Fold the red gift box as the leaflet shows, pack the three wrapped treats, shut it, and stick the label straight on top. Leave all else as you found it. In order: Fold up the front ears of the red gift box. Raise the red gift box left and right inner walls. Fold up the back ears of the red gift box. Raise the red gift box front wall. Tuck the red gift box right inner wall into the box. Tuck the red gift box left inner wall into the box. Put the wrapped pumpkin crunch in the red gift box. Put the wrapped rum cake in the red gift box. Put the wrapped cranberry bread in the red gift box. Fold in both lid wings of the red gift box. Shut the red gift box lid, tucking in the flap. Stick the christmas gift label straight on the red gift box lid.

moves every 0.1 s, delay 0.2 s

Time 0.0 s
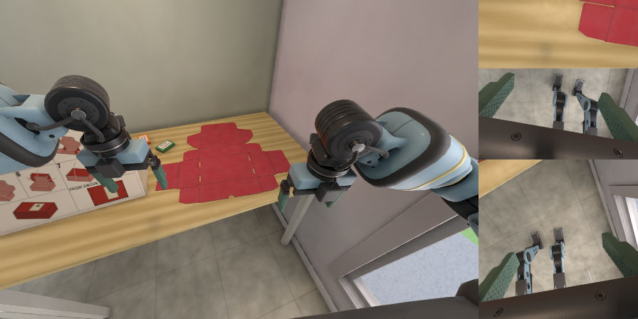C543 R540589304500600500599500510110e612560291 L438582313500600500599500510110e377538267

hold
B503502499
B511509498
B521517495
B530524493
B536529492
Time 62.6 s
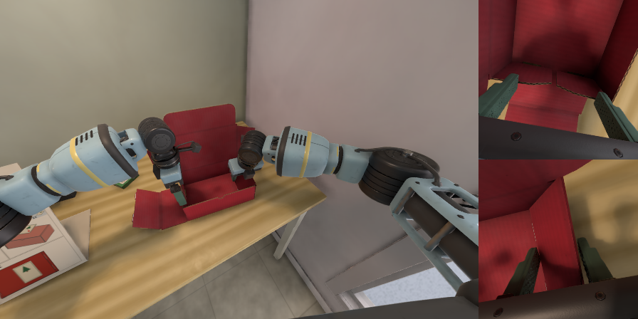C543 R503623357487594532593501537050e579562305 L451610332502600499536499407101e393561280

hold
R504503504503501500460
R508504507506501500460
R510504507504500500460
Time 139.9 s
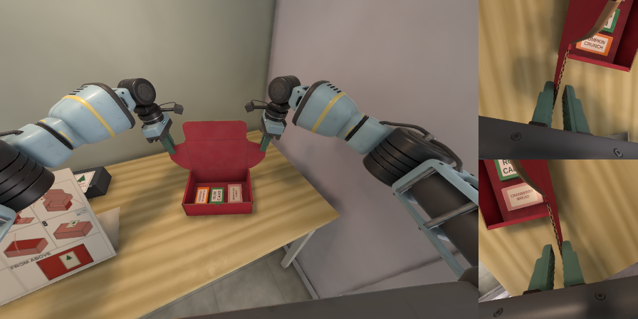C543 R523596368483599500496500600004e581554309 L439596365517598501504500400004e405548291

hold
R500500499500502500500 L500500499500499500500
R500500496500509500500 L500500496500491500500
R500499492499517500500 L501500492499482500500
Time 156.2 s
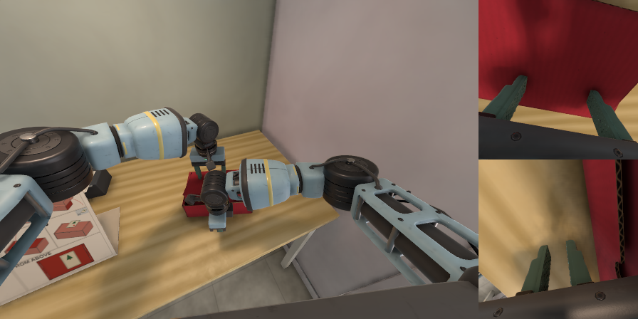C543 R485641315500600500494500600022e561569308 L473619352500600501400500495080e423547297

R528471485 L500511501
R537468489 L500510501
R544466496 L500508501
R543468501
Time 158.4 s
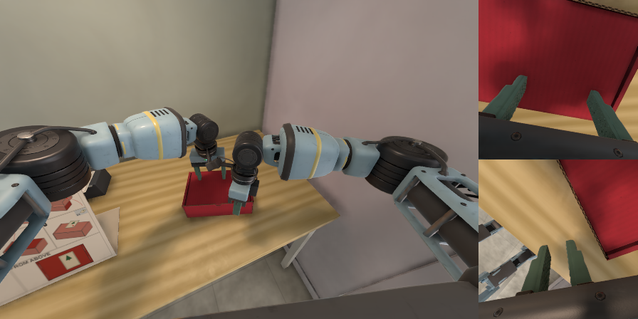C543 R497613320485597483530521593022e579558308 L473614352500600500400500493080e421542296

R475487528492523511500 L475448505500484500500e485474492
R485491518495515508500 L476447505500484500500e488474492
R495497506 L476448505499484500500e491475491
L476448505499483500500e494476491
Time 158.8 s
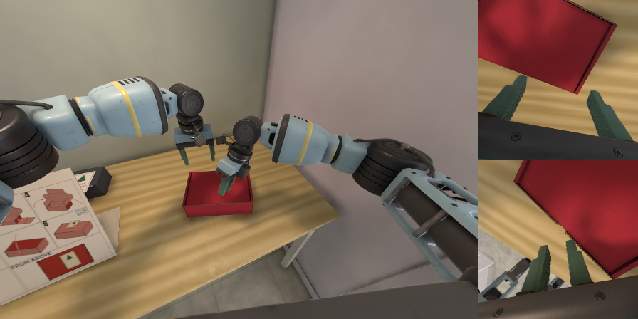C543 R487608332463591479554539575022e576561309 L463592354500600501404500471080e414530293

L475447505500483500500e497476493
L475449505500484500500e500478494
L477452505500485500500e502480494
L486469503500491500500
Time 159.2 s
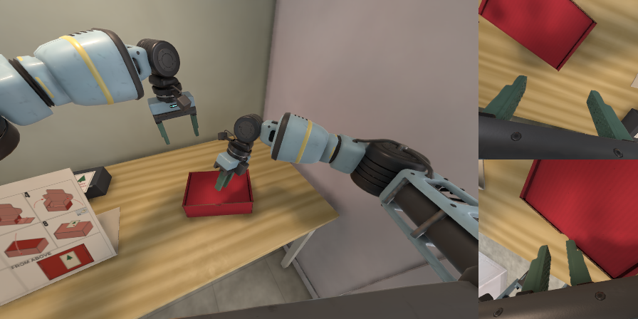C543 R486607332462590479554540573022e576561309 L452569356500600500415500448080e412520289

hold
L500501500
hold
hold
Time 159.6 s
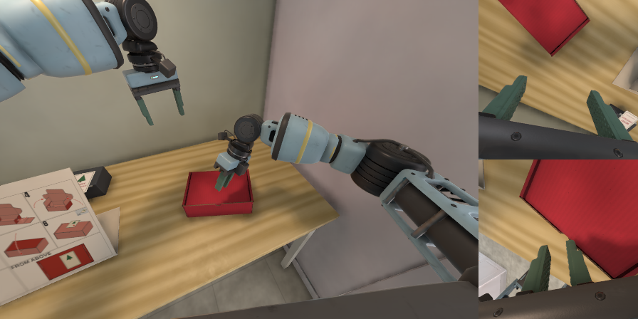C543 R486607332462590479554540574022e576561309 L447558357501600500421501439080e413517289

hold
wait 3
R500500499
hold
hold
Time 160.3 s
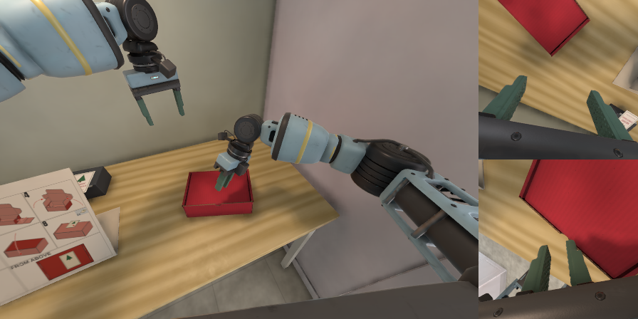C543 R486607332462590479554540574022e576560308 L447558357500600500421500439080e413517288

R500501500
hold
B501501501
B502505502
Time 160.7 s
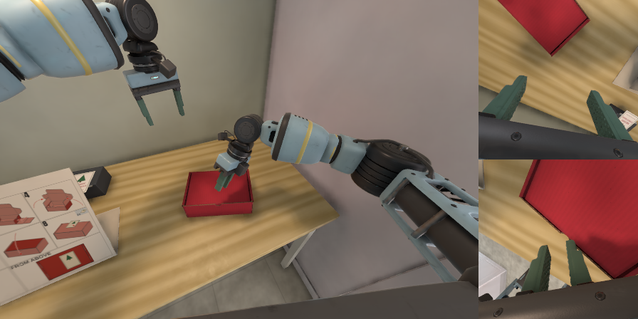C543 R486607332462590479554540574022e577561308 L447558357500600500421500439080e413517288

B504510505
B506515508
B509520511
B511525513
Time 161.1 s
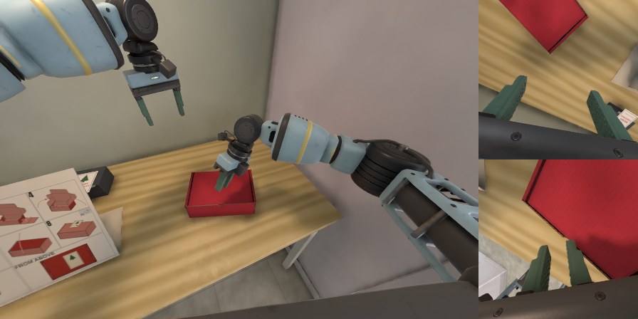C543 R486607332462590479554540574022e576561309 L447558357500600500421500439080e413517289

B513529515
B514532517
B515534518
R499500500 B515536519
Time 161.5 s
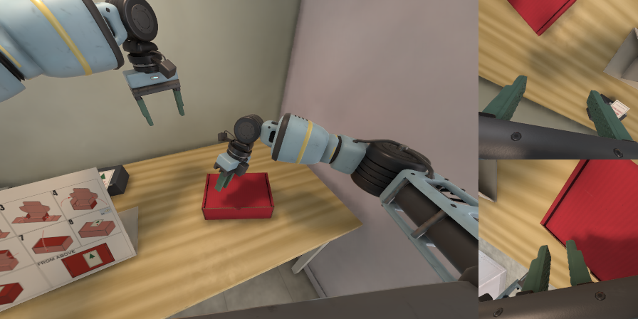C543 R486607332462590479554540574022e576561308 L447558357500600500421500439080e413517288

B516537520
B516538520
B516537519
B515536519
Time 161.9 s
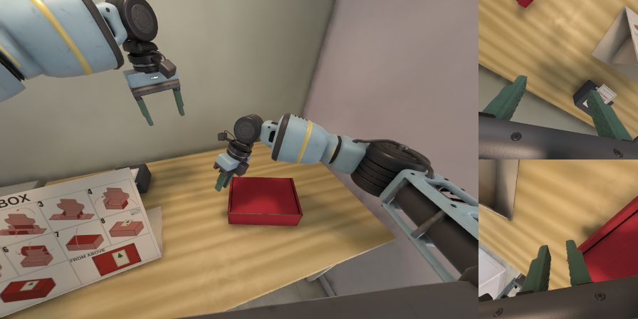C543 R486607332462590479554540574022e576561308 L447558357500600500421500439080e413517288

B514534518
B513531517
B512527515
L501500500 B510524513
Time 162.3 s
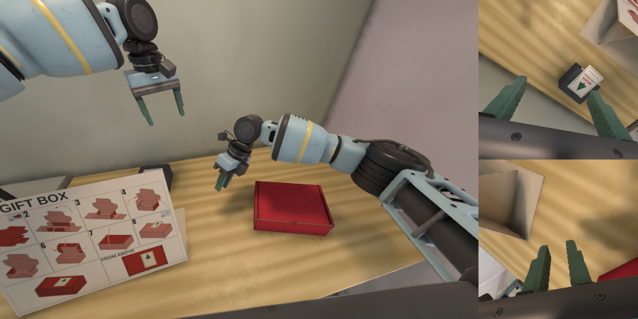C543 R486607332462590479554540574022e577561308 L447558357501600500421501439080e413517288

B509520510
B507515507
B504509505
hold
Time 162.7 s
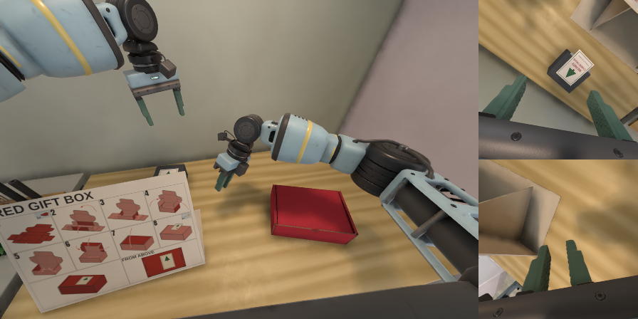C543 R487607332462590479555540574022e577561308 L447558357501600500421501439080e414517288

hold
hold
hold
hold
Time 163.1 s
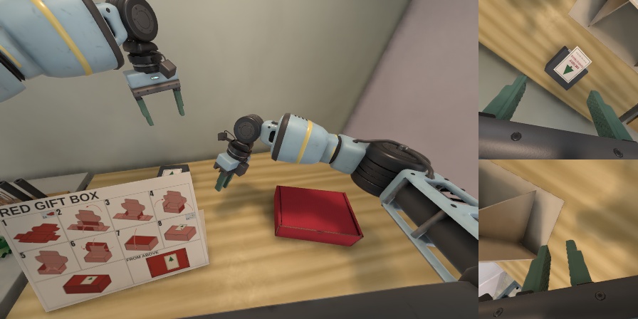C543 R486607332462590479554540574022e576561309 L447558357500600500421500439080e413517289

hold
hold
hold
R481501509494510503514
R462502519488520505500
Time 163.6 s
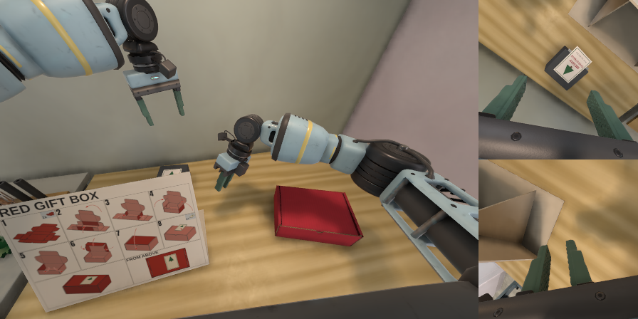C543 R486607332462590479554540574022e576561308 L447558357500600500421500439080e413517288

R453504523486523507500
R452503524487524509500
R453502525488525510500
R454502526489525511500
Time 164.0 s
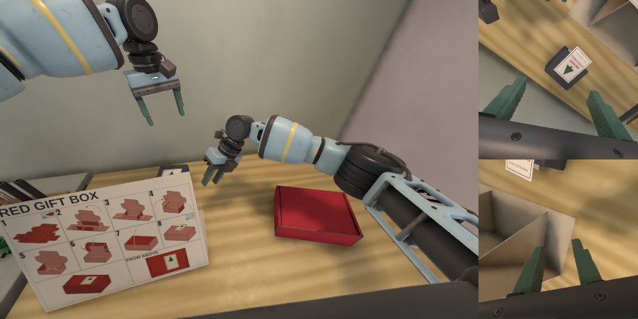C543 R471609339449583478567555550036e562565308 L447558357500600500421500439080e413517288

R453502526490525512500e465507494
R456502525491523512500
R473500516495515508500
R491501506
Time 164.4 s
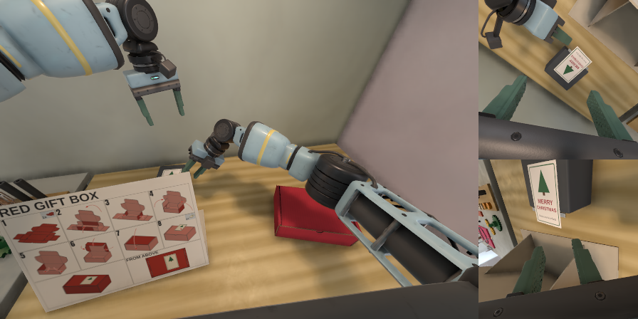C543 R451610350430571488569571515036e546569306 L447558357500600500421500439080e413517288

hold
R500500500
R500502499500500501500
R503508494499499506500
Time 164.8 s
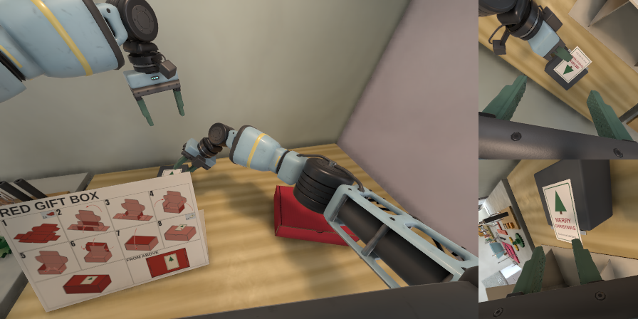C543 R447610353426567492566574507036e545569305 L447558357500600500421500439080e413517289

R507514490499499512500
R508517488498499515500
R507516489498499515500
R502515492498499515500
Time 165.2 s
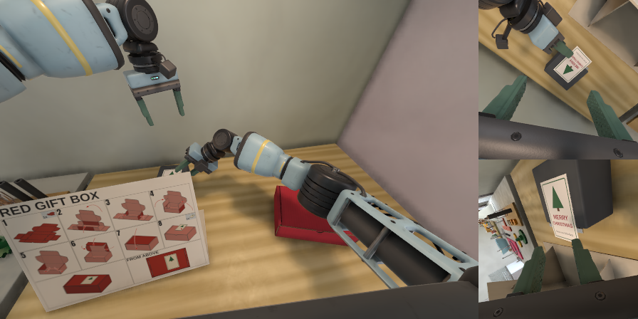C543 R449614349419558490557582507036e552579303 L447559357500600500421500439080e413517289

R499515496499500515500
R496514499498500515500
R495513501498500514500
R489510499499500509500
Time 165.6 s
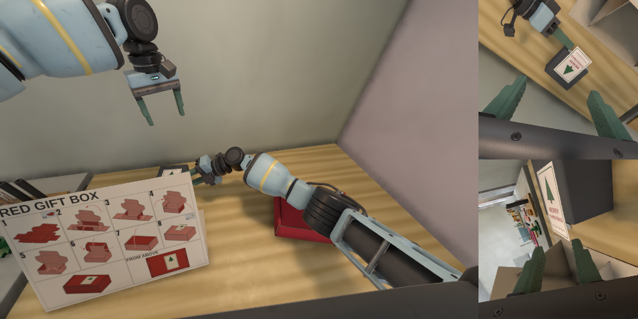C543 R449621346408538488538592505036e552591297 L447558357500600500421500439080e413517289

R484508498
R482505497
R485505498
R489503499
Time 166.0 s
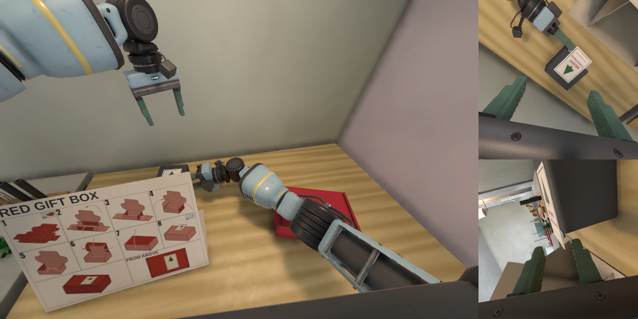C543 R444625345405527487527596504036e542592294 L447558357500600500421500439080e413517288

R493502500500501500500
R497501500
hold
hold
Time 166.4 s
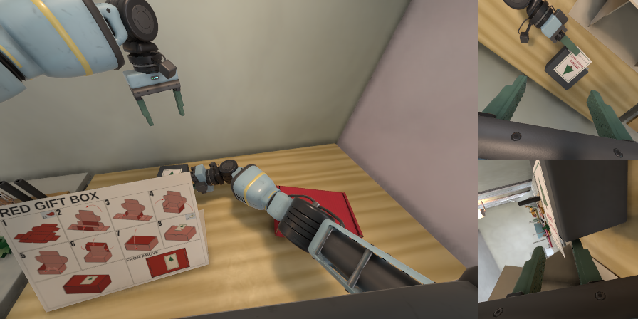C543 R440626345405527488527596504036e538591293 L447558357500600500421500439080e413517289

hold
hold
R497500498
R495500496
R495500496
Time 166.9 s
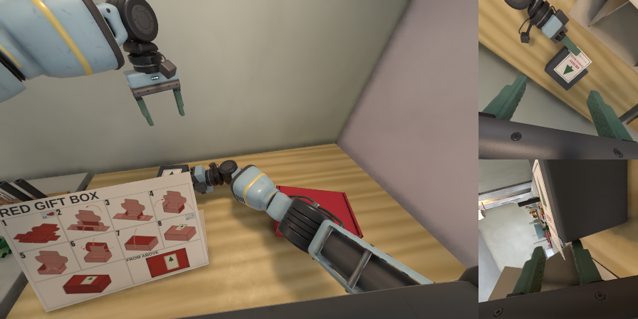C543 R439626345405528488527596504036e538591293 L447558357500600500421500439080e413517289

hold
R500500500
hold
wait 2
R500500500500500500492
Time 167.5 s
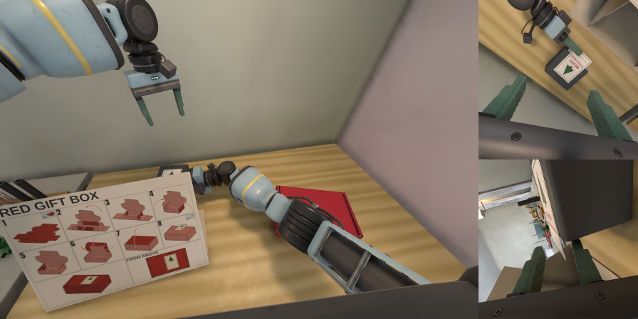C543 R438626344405528488527596504036e538591293 L447558357500600500421500439080e413517289

hold
R500500500500500500492
hold
R500500500500500500492
hold
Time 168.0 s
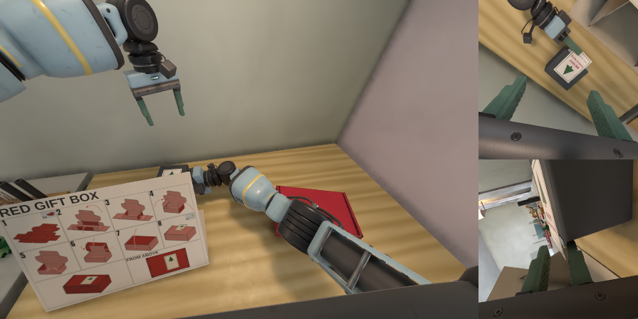C543 R438626344405528488527596504023e538591293 L447558357500600500421500439080e413517289

R500500500500500500494
hold
R500500500500500500497
hold
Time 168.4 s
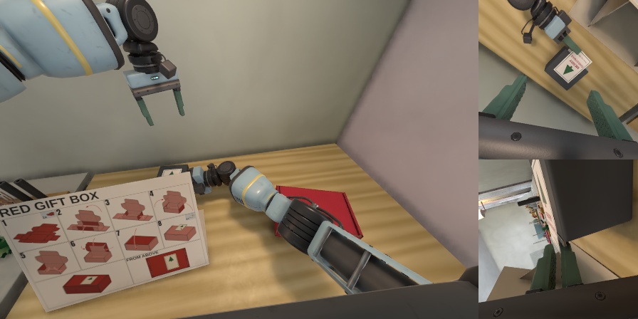C543 R438626344405528488527596504007e538591293 L447558357500600500421500439080e413517289

hold
hold
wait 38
R500497500
R500493500
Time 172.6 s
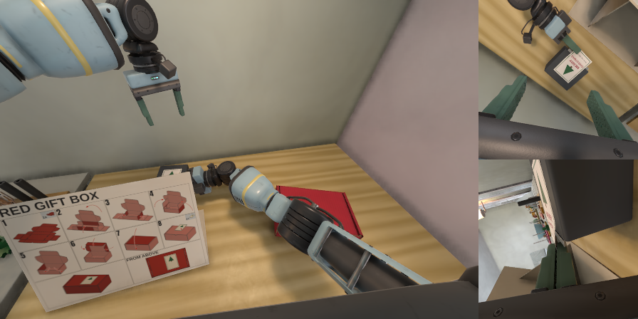C543 R438626344405527488527596504000e538591293 L447558357500600500421500439080e413517289

R500485500
R500477500e514496508
R501469499
R501463499
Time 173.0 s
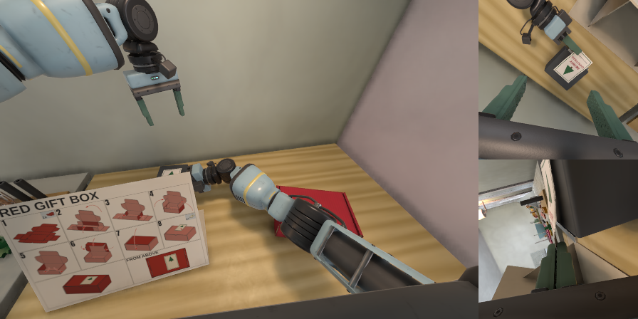C543 R438620344405528488527596504000e542591294 L447558357500600500421500439080e413517288

R501469499
R500484500
R500497500
hold
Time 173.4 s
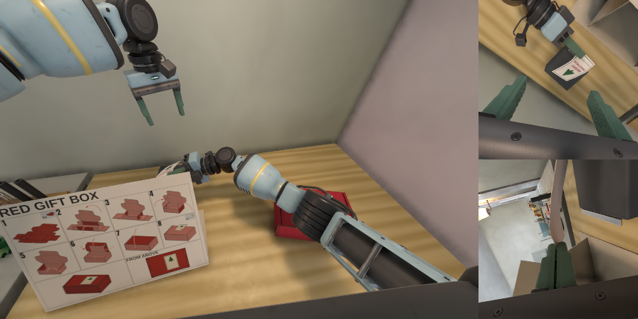C543 R438609344405528488528596504000e547588298 L447558357500600500421500439080e413517289

hold
hold
hold
L500499499
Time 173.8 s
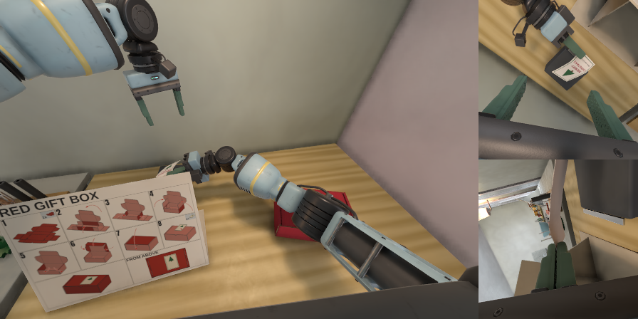C543 R438608344405528488528596504000e547588297 L447558357500600500421500439080e413517288

hold
hold
hold
hold
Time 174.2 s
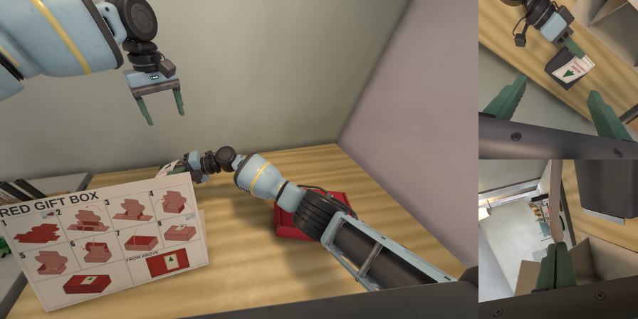C543 R438609344405528488528596504000e547588297 L447558356500600500421500439080e413517288

B500497496
B499493490
B497488483
B496483476
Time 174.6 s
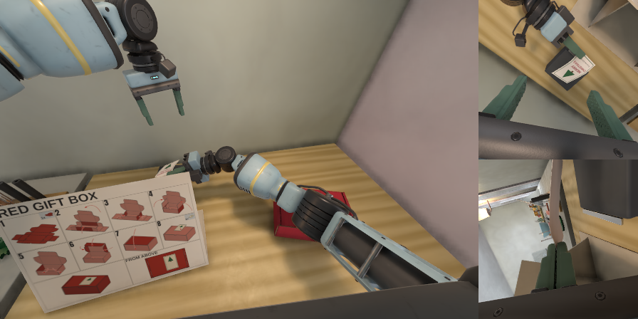C543 R438609344405528488528596504000e548588297 L447558356501600500421501439080e414517288

B496478469
B495474463
B494471458
B493468454
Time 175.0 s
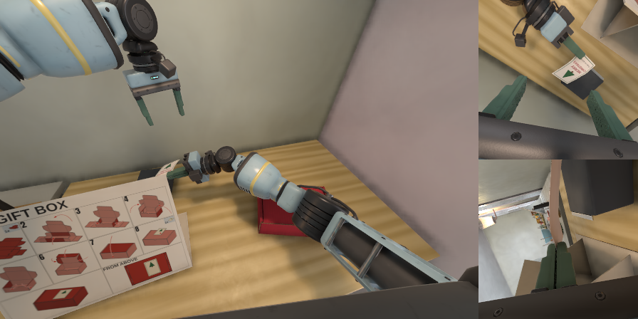C543 R438609344405528488528596504000e547588297 L447558356501600500421501439080e413517288

B492466451
B492464449
B492463447
B492463447
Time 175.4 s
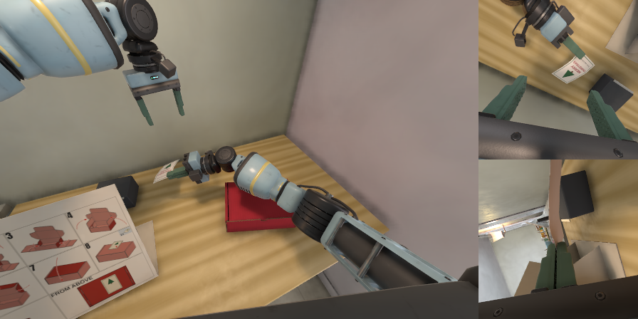C543 R438609344405528488528596504000e547588297 L447558356500600500421500439080e413517288

B492464448
B492465450
B493467452
B493470456
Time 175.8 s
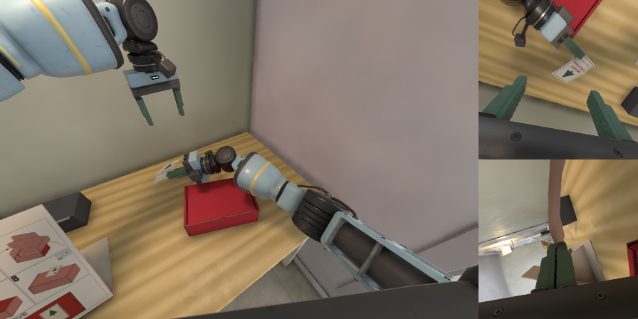C543 R438609344405528488527596504000e547588297 L447558356500600500421500439080e413517288

B494473461
B495477467
B496481473
B497486479
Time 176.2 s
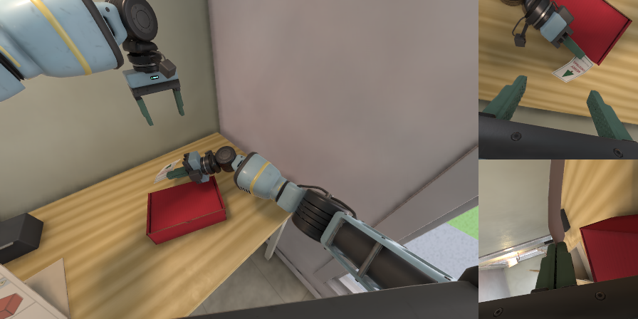C543 R438608344405528488527596504000e546588297 L447558356500600500421500439080e413517288

B499491486
B500496494
hold
hold
